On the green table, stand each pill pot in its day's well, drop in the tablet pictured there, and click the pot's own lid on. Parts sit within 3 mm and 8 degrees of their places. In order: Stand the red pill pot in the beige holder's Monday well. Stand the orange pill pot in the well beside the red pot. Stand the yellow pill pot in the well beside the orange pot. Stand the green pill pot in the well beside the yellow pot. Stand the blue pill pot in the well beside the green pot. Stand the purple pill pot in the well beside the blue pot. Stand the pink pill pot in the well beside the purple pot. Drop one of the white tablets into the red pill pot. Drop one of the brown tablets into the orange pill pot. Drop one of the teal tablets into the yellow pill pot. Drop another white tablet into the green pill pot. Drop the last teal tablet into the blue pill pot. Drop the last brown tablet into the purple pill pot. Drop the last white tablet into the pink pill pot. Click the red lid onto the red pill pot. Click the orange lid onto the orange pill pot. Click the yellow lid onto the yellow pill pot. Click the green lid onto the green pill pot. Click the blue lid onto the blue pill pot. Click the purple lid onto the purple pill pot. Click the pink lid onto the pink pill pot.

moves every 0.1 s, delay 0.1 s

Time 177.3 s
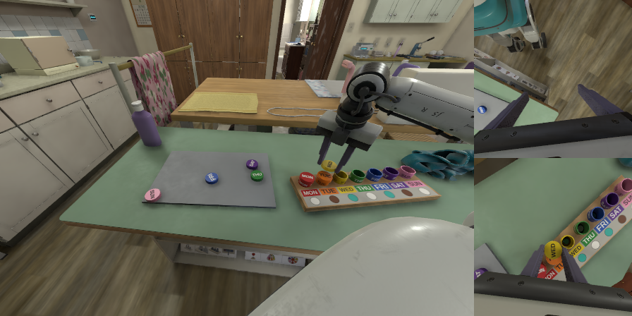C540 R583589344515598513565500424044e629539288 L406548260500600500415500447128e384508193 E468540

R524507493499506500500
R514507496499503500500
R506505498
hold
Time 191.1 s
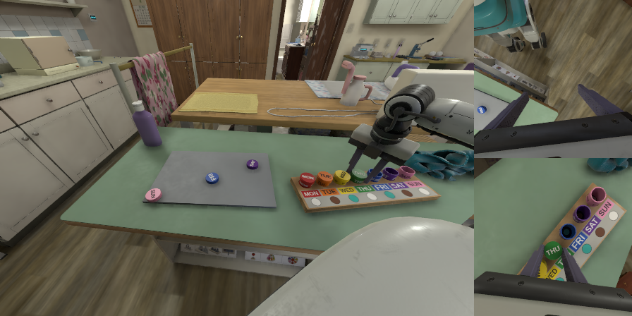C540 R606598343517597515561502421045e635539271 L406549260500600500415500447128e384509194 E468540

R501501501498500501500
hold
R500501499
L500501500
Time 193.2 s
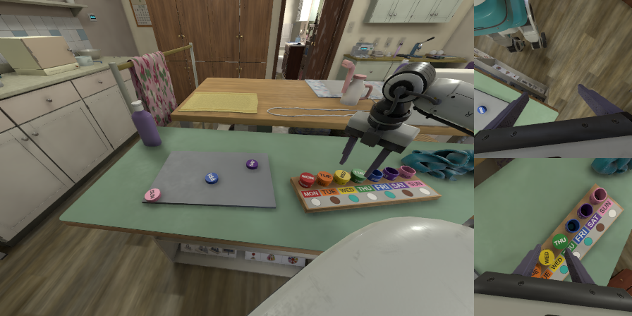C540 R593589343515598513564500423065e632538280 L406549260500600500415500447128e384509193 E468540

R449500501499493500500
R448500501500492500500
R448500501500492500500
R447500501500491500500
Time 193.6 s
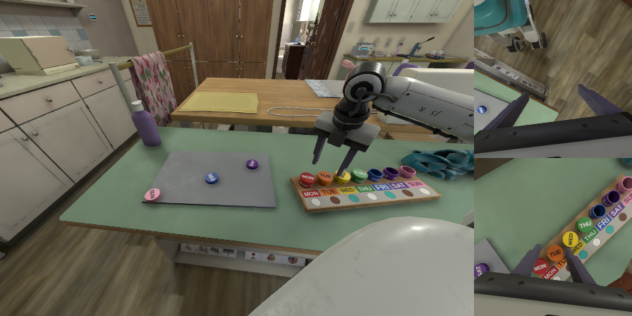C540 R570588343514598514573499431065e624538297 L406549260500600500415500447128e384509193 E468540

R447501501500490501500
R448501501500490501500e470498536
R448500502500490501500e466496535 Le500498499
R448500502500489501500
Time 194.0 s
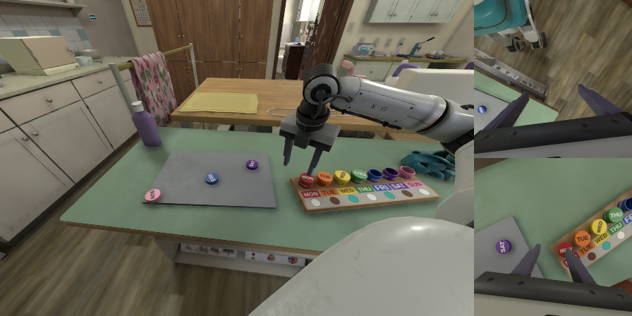C540 R547590344511598516582499443065e610538314 L406549260500600500415500447128e384509193 E468540

R447500501500489500500
R447500501500490500500
R448500502500490501500
R448500501500490501500e456496520
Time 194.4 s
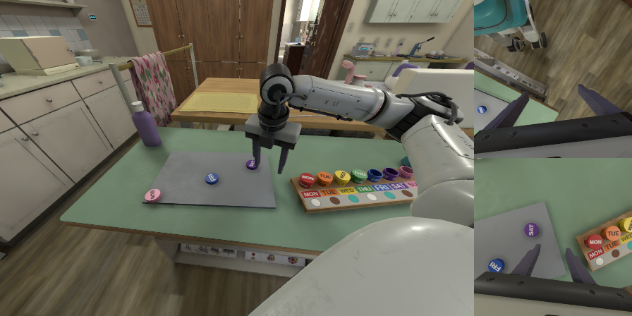C540 R524589344509598517590499457065e591538327 L406549260500600500415500447128e384509193 E468540

R448500501501490501500
R448500502501491501500
R448502502500492501500
R449505501500493501500
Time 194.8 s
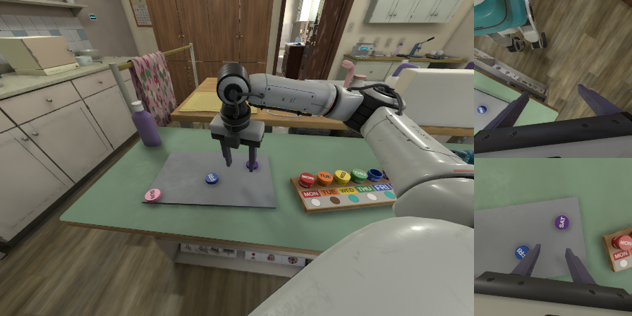C540 R501589345507598518595499469065e570536333 L406549260500600500415500447128e384509193 E468540

R452509501501494501500
R461513501501496501500
R472516501
R484515501500499501500
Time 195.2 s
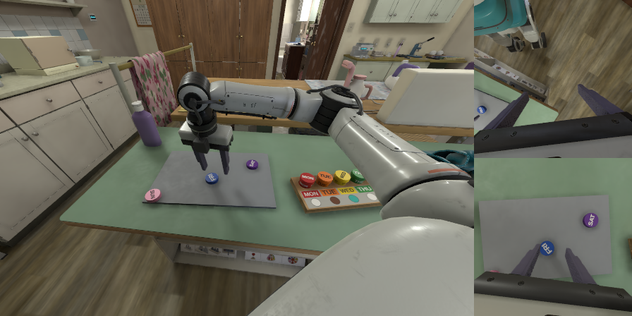C540 R484594345505598519597499475065e555538334 L406549260500600500415500447128e384509193 E468540

R493512500
R498507500
hold
hold
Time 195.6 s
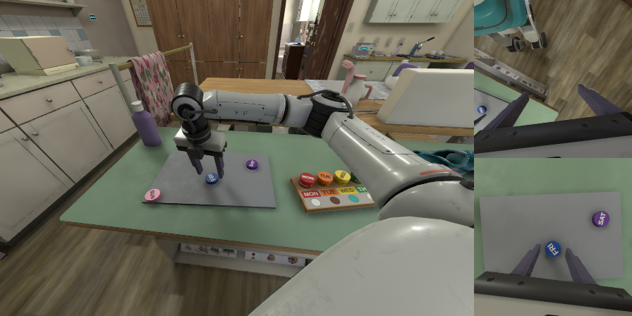C540 R481598345504598519597500476065e553540334 L406549260500600500415500447128e384509193 E468540

hold
R501507500
R501514500
R500515500
R500511500
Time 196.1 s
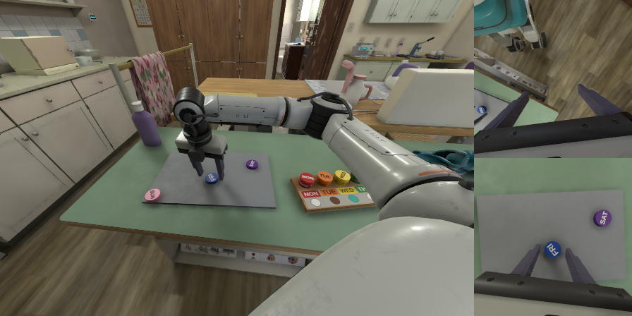C540 R482601345504598518597500476065e554541334 L406549260500600500415500447128e384509193 E468540

hold
R500502500
hold
R500500500500500499469
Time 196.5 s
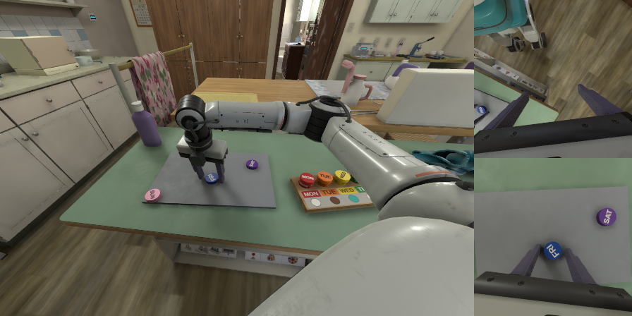C540 R482604345504598519597500476065e554543334 L406549260500600500415500447128e384509193 E468540

hold
hold
hold
hold
hold
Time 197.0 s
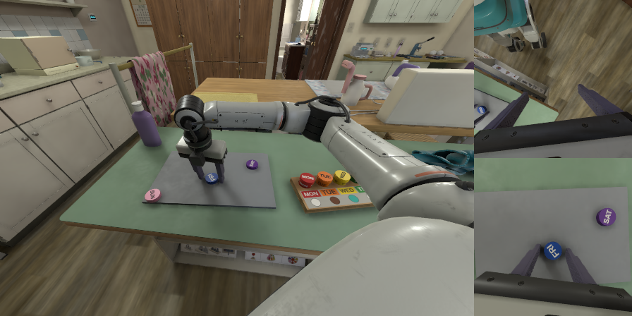C540 R482604345505598519597499476065e553543334 L406549260500600500415500447128e384509193 E468540

hold
hold
hold
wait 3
R503488500
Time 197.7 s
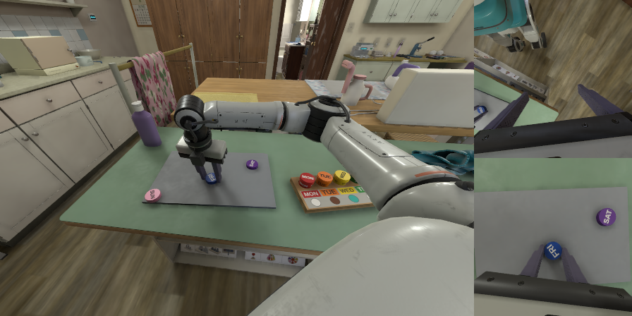C540 R482604345505598519597500476044e553543334 L406549260500600500415500447128e384509193 E468540

R509475500
R522468499500502500500
R536470499500503500500
R546478500500504500500e543490497
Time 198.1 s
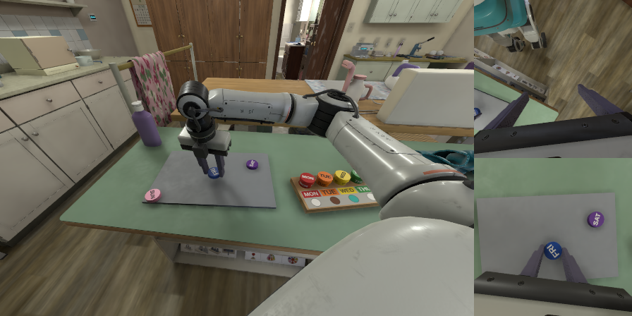C540 R489593345505598519597500474044e562538334 L406549260500600500415500447128e384509193 E468540

R552488500500505500500e547492493
R554495500499507499500
R555499499499508499500
R555499500499508499500
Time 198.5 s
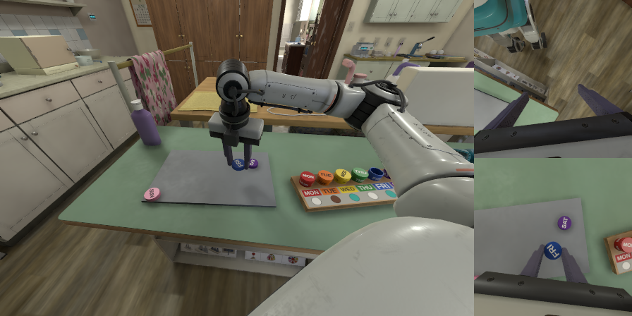C540 R511587345506598519594501466044e584535330 L406547259500600500415500447128e384508193 E468540

R555500499499508499500
R554500499500509499500
R554501500500510499500
R554501500499510500500e543500468
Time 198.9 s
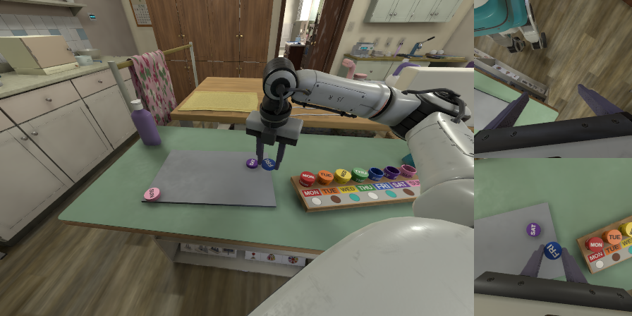C540 R535587345509598518589500454044e604536319 L406547260500600500415500447128e384508193 E468540

R554500500499510500500
R554500499500509499500
R555501499500509499500
R554500500500510499500
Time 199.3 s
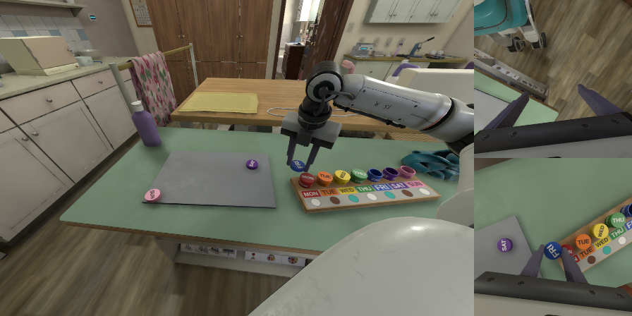C540 R559588345511598515581500442044e621538302 L406549260500600500415500447128e384509193 E468540

R554499500500510499500
R554499500500509499500
R554500500500508500500e518503462
R554501500500508500500e515504465
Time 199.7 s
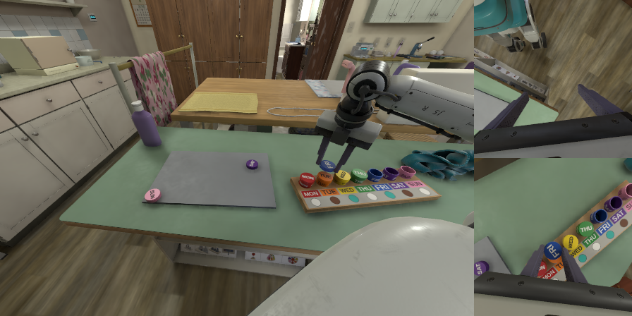C540 R583588345513598514572500431044e630538285 L406549260500600500415500447128e384509193 E468540

R554501500500508499500e511503468
R553501499500506499500e509501471
R551502499500505499500e505502473
R544504500500504499500e504502480
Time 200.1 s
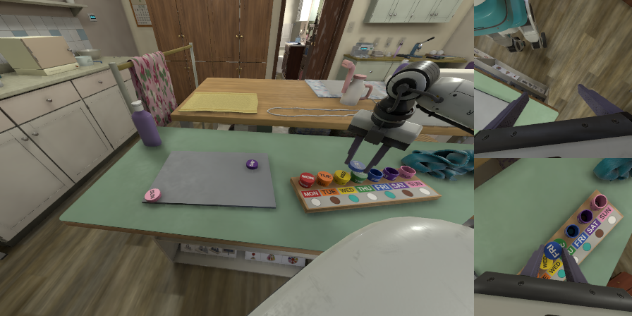C540 R607589344514598512565500424044e634539272 L406549260500600500415500447128e384509193 E468540

R535506501500503499500
R523507500500502500500
R512507499
R505505500
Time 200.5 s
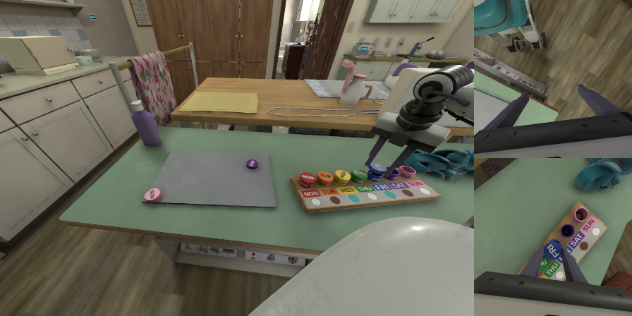C540 R620591344515598511561500421044e635539267 L406549260500600500415500447128e384509193 E468540

hold
hold
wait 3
R500501500
R500502500
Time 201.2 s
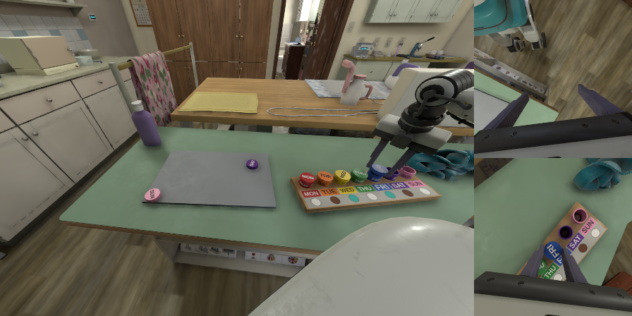C540 R621592344515598511561500421044e635539267 L406548260500600500415500447128e384509193 E468540

R500504500
R500505500
R500506500
R500506500
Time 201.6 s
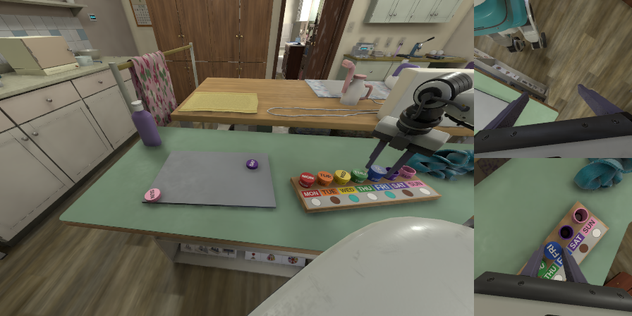C540 R621594344515598511561500421044e635539267 L406549260500600500415500447128e384509193 E468540

R500505500
R500505499
R500506499
R500507499500500500500
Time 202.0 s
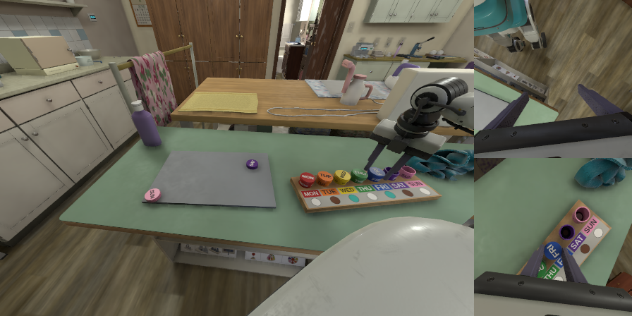C540 R621596344515598512561500421044e635539266 L406549260500600500415500447128e384509193 E468540

R500509498
R500511498
R500514497
R500516497
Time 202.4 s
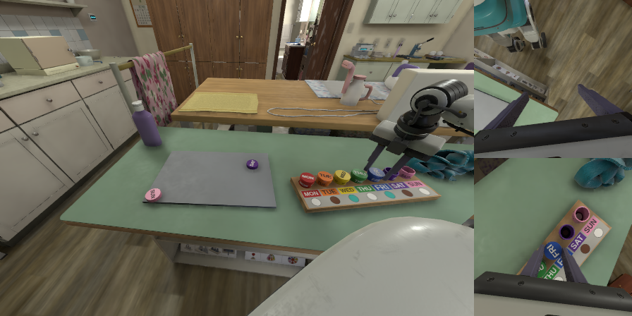C540 R621596345516598513561501421044e636539266 L406549260500600500415500447128e384509194 E468540

R500518497
R500521496
R500522495
R500522495
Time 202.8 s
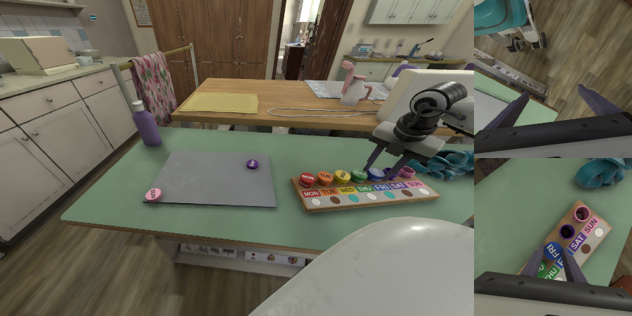C540 R621597345516598515561502421045e636539265 L406549260500600500415500447128e385509194 E468540

hold
hold
hold
R501509496e499503503
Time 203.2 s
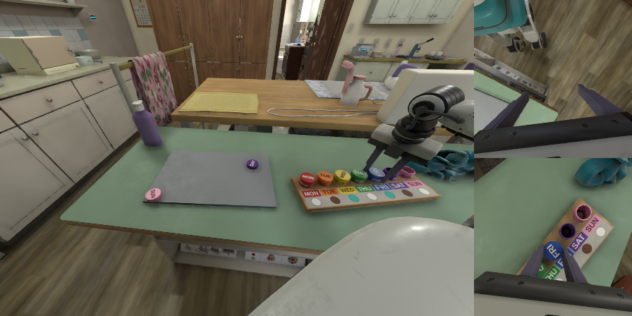C540 R621598345516598515561502421044e636539265 L406549260500600500415500447128e385509194 E468540

R500502497e500503503
R500501497
R500501497
hold
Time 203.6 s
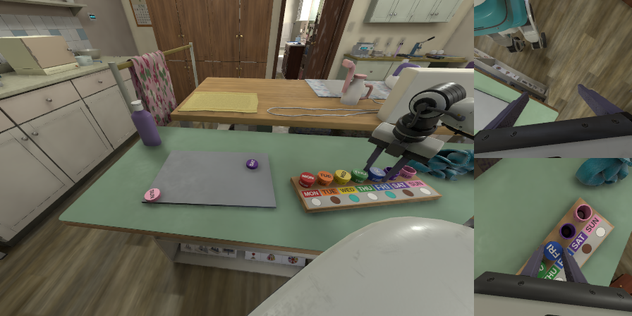C540 R620598344515598513562501421044e635540265 L406548259500600500415500447128e384508193 E468540

hold
R501492497
R500483497
R497481497
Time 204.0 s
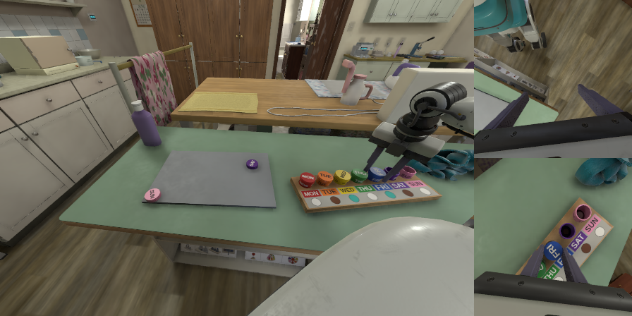C540 R621595343515598512561500421044e635539265 L406548260500600500415500447128e384508193 E468540

R493485495
R488492491
R484498487
R485500488e500502497
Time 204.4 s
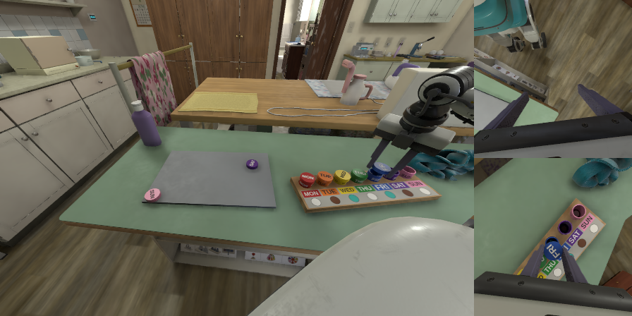C540 R617590340515598512561500421044e635539264 L406548260500600500415500447128e384508193 E468540

R489500492e499504498
R494500496
hold
hold
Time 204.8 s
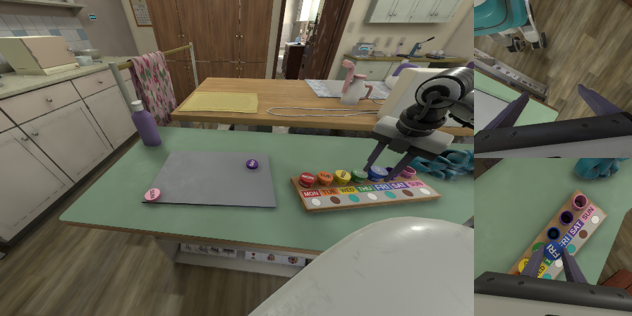C540 R613590337515598512561500421044e635540264 L406548260500600500415500447128e384508193 E468540

hold
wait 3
R490495501e500495507
R478490502e498490514 Le500499499
R464491502
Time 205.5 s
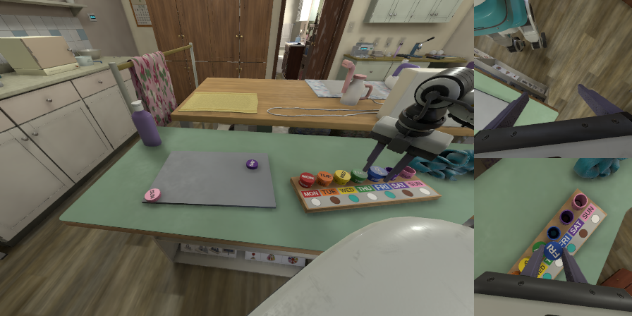C540 R610589337515598512561500421044e635538266 L406549260500600500415500447128e384509193 E468540

R454495502
R449497502
R448499502
R447499502
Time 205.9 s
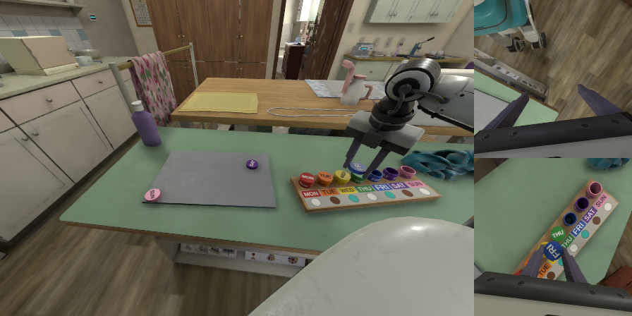C540 R590586338515598512561500421044e631537282 L406549260500600500415500447128e384508193 E468540

R447500503
R448500503
R448501503
R448500502
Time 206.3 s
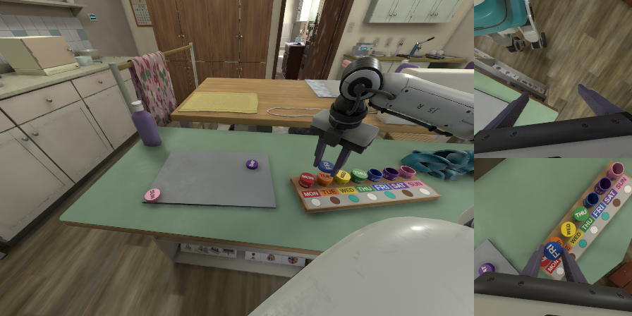C540 R566586339515598512561500421044e620538303 L406549260500600500415500447128e384508193 E468540

R448501502500500500500e462500542 Le500500499
R448503502
R449505503
R452513502
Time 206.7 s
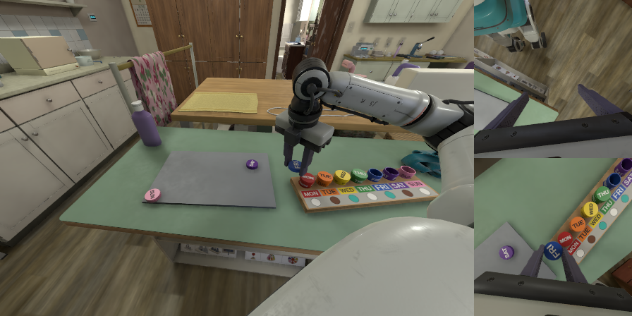C540 R543587340516598511561499421044e602538320 L406549260500600500415500447128e384508193 E468540

R456520502e464503523
R467525502e474503514
R480526501
R491522500
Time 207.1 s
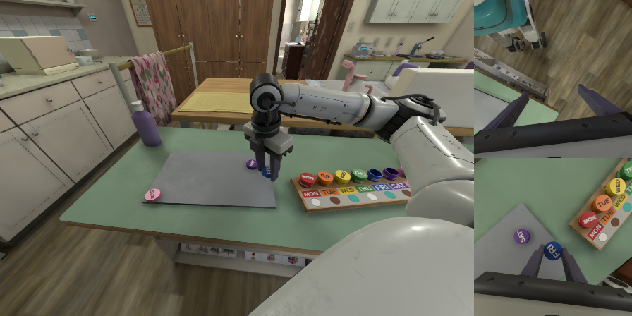C540 R527596341516598511561499421044e590540327 L406549260500600500415500447128e384508193 E468540

R496515500
R499508500
hold
hold
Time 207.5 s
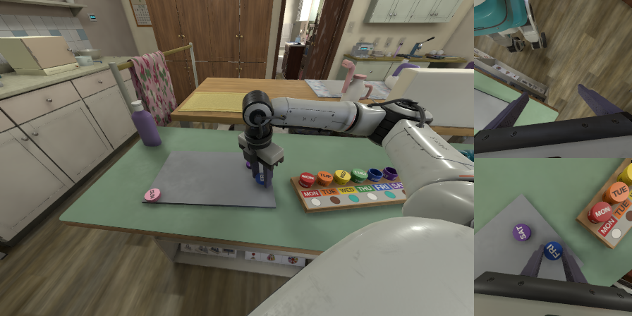C540 R525602341515598512561500421044e589542328 L406549260500600500415500447128e384508193 E468540

hold
R500501500
R500503500
R500505500
R500506499
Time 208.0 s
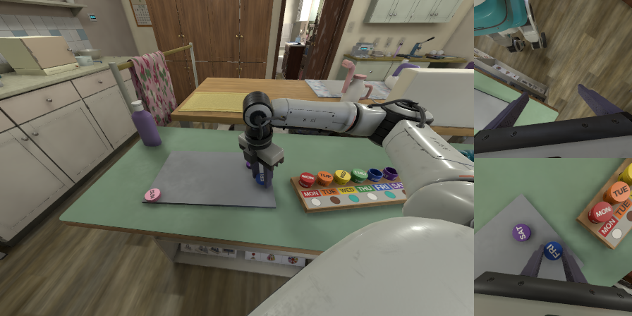C540 R525602341515598512561500421044e589542327 L406549260500600500415500447128e384508193 E468540

R500505499
R500502500
hold
hold
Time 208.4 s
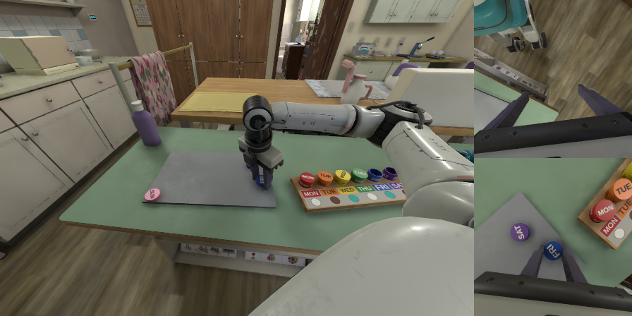C540 R525604341515598511561500421044e589543327 L406549260500600500415500447128e384508193 E468540

R500500500500500500517
hold
hold
hold
R500498500500499500500
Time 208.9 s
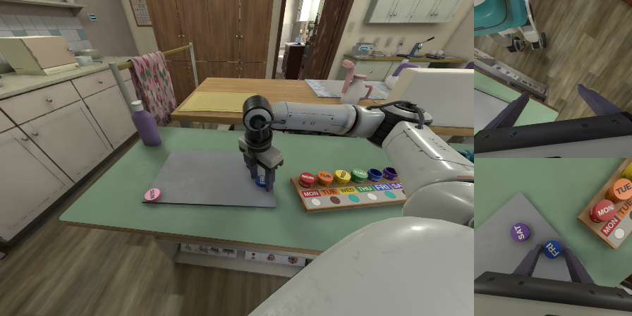C540 R525604341515598511561500421061e589543327 L406549260500600500415500447128e384508193 E468540

R500491500500495500500
R500485501500490500504
R500485500500485500500
R500488500500482500500
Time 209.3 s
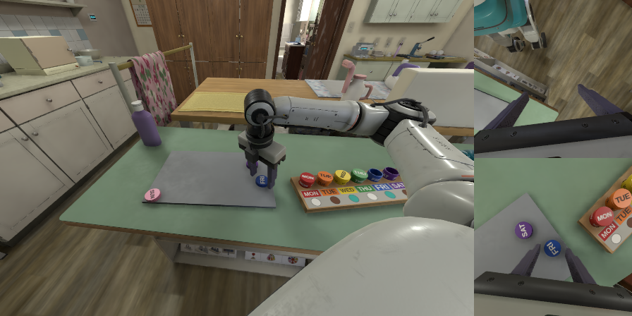C540 R525599341513598514572500431065e590541327 L406549260500600500415500447128e384508193 E468540

R500491500500482500500
R500495500500482500500
R500499500500483500500
R500501500500486500500
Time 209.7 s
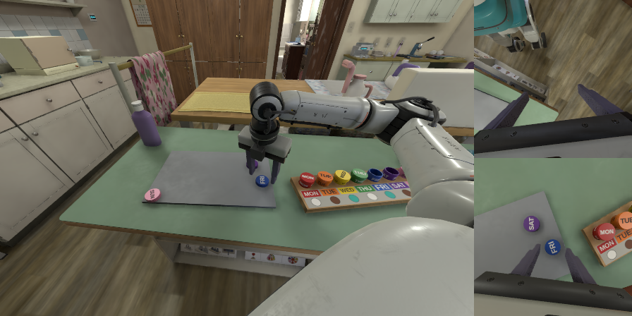C540 R525596341509598517588500453065e593540326 L406549260500600500415500447128e384508193 E468540

R500503501500490500500
R500504500500493500500
R500503500
hold
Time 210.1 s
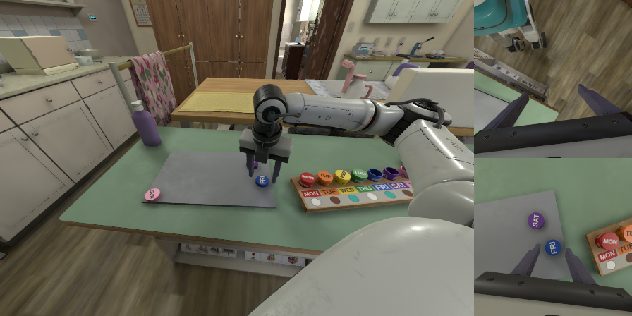C540 R525598341507598518593500463065e594541325 L406549260500600500415500447128e384508193 E468540

hold
R500501500
R501507501
R502513503
R501514503
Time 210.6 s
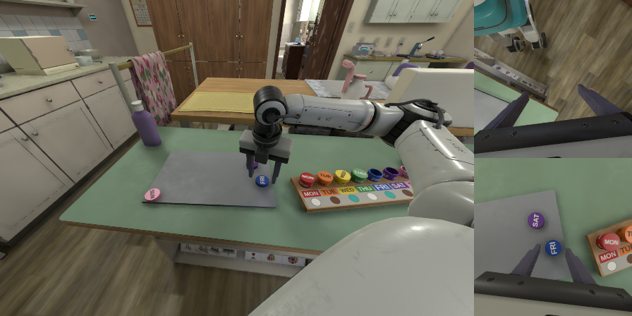C540 R525600341507598518593500463065e595542325 L406549260500600500415500447128e384508193 E468540

R500511501
R500506500
hold
hold
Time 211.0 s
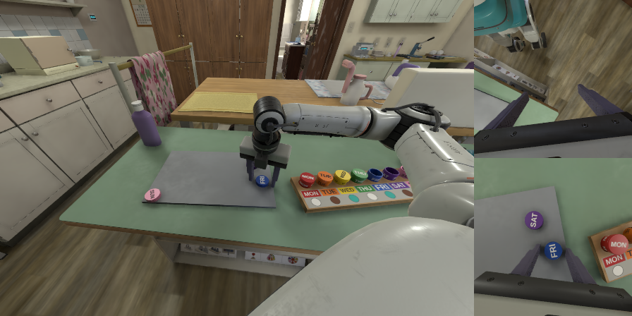C540 R525604342507598518593500463065e595543325 L406549260500600500415500447128e384508193 E468540

R500500500500500500469
hold
hold
hold
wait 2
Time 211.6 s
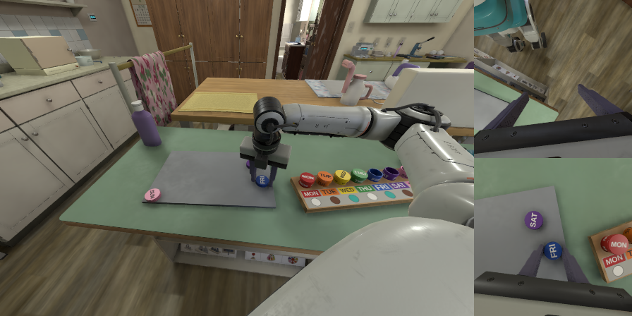C540 R525604342507598518593500463045e595543325 L406549260500600500415500447128e384508193 E468540

hold
hold
R504486500
R510473500
R524468501500502500500
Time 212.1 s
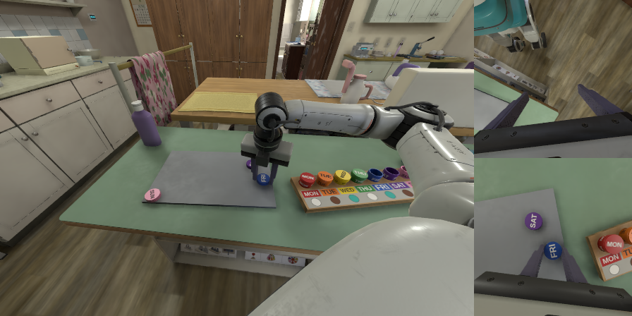C540 R527598342507598518593500463044e597541324 L406549260500600500415500447128e384508193 E468540

R538471501500504500500
R548480501500506500500
R553489501500508499500
R556495501499509499500
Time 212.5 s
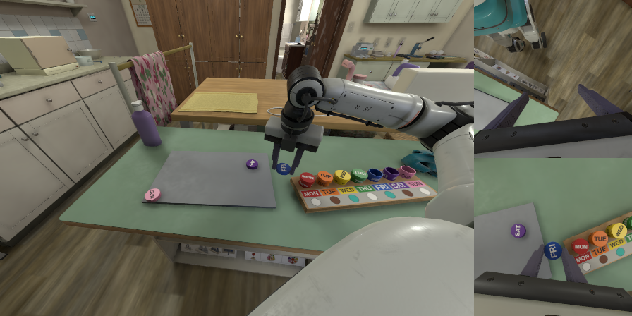C540 R547589342508598518589501455044e612538312 L406549260500600500415500447128e384508193 E468540

R556499501499510499500
R556500502500511500500
R555500502500511500500
R555500502500511499500e521501461
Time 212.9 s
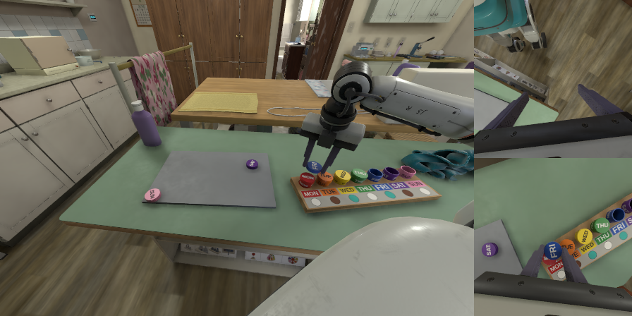C540 R572588343510598515581501441044e626537293 L406549260500600500415500447128e384508193 E468540

R556500501500511499500e517503464
R556500501500511499500e514503465
R556500502500511499500
R555502502500509499500
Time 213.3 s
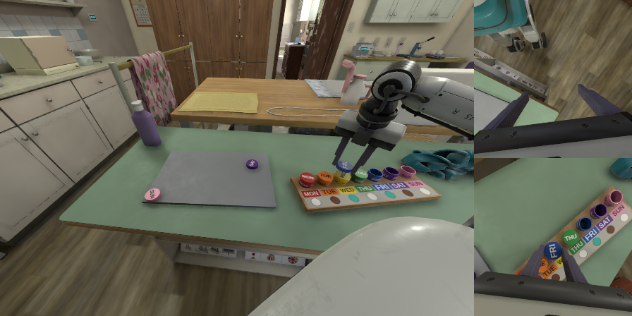C540 R596588344513598513570500429044e633538278 L406548260500600500415500447128e384508193 E468540

R553502502500508500500
R546504501500506500500e505502479
R538506501501504499500e503503485
R525507501
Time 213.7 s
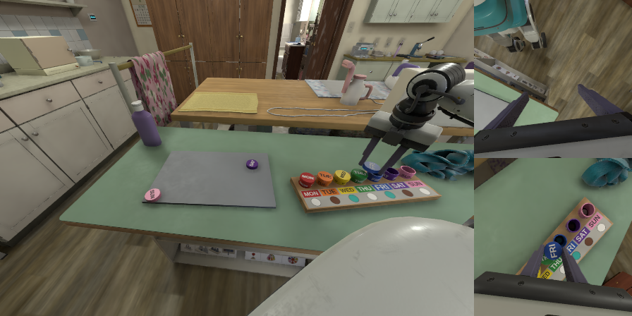C540 R617590344514598512563500423044e635539268 L406549260500600500415500447128e384508193 E468540

R515507500500502499500
R506505500
hold
hold
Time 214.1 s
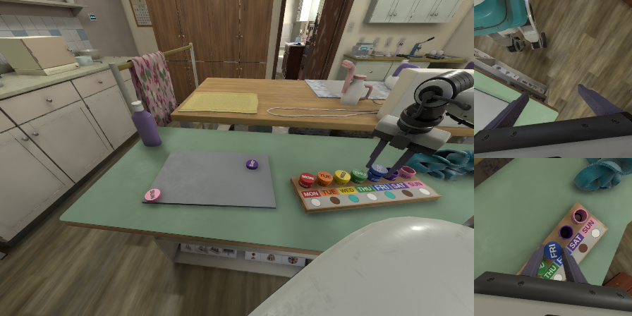C540 R621593344515598511562500421044e635539267 L406549260500600500415500447128e384508193 E468540

hold
R500501500
R500502500
R500503500
R500504500
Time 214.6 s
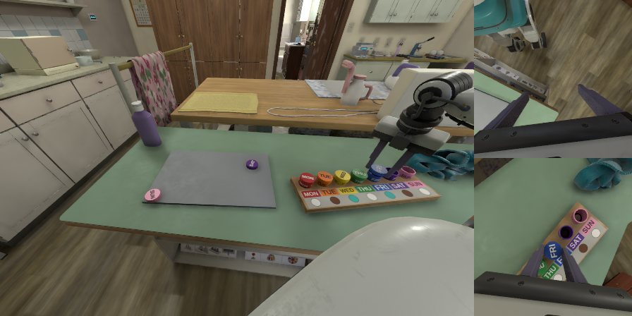C540 R621593344515598511562499421044e635539267 L406549260500600500415500447128e384508193 E468540

R500506500
R500506500
R500505500
R500505500
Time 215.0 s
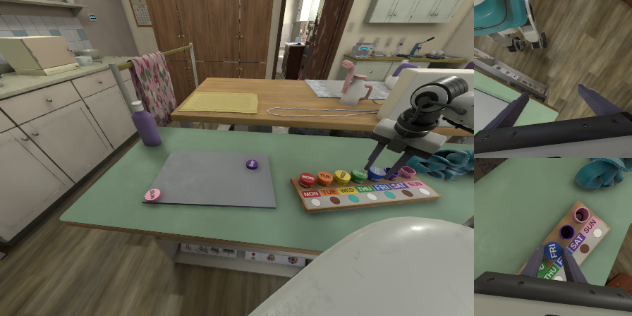C540 R621596344515598511562499421044e635539266 L406549260500600500415500447128e384508193 E468540

R500506499
R500506499
R500500500
hold
